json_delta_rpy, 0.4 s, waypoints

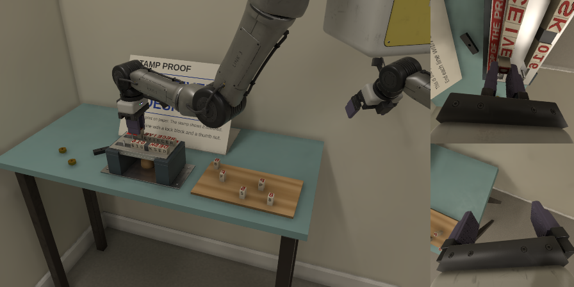R 262 -120 961, 57 0 -82, 0 -100 0, 94. L 430 548 883, 0 0 -100, -86 51 0, 18. Base. Camera -592 498 1422, 84 -17 -52, -20 -98 0

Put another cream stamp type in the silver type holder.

{"right": {"position": {"x": -0.2, "y": 0.1, "z": 0.7}}, "left": {"position": {"x": -0.8, "y": -2.4, "z": -8.3}, "rotation": {"roll": -0.1, "pitch": 0.0, "yaw": -0.5}, "grip": 0.14}, "base": {"forward": -0.1, "left": -0.1, "turn_left": 0.0}}
